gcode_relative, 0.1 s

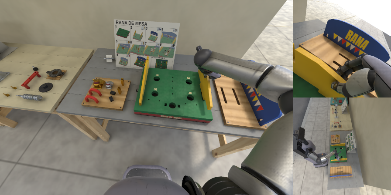R 582 -311 88, 37 -3 -93, -11 -99 -1, 7, tips 13 28 104, 20 48 105, 6 49 105, -9 36 47. Base. Camera 124 0 528, 58 2 -82, 3 -100 0

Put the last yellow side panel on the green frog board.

G91 G1 X-0.4 Y0.0 Z-1.4 A0.0 B-0.5 C-0.3 S0.0
M100 (thumb) 1.0 0.7 0.2
